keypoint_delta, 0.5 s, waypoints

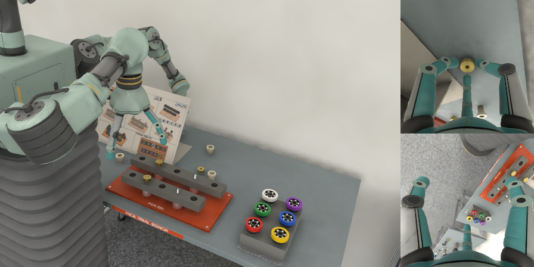R -142 525 824, 0 100 0, 45 0 89, 142, tips 0 -82 147, 71 41 147, -71 41 147. L -47 943 1577, 0 100 0, 44 0 90, 36, tips 0 25 147, 23 -14 146, -22 -13 147. Base. Camera 971, 3 52 86, 100 -6 0

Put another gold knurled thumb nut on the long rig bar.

R499500500 L499511500489500476512500524t500488496i486509495m515508495 B500500500
